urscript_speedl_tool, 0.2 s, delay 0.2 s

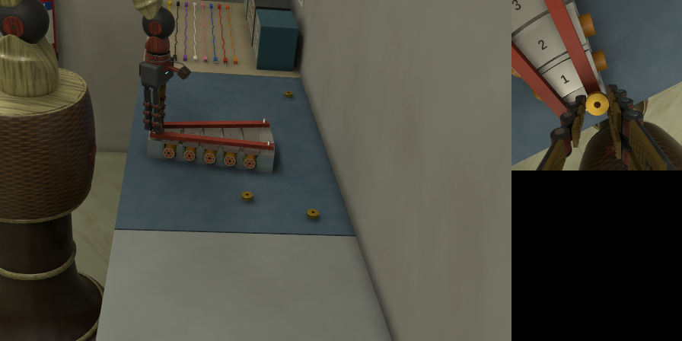R -192 827 1590, 0 100 0, -38 0 -93, 27. Base. Camera 935, 5 51 86, 100 -10 0

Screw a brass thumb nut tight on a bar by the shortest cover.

speedl(in_tool([-0.001, -0.011, 0.000, 0.00, 0.00, 0.00]), a=5)
rq_move(219)
set_base([0.000, 0.000, 0.00])
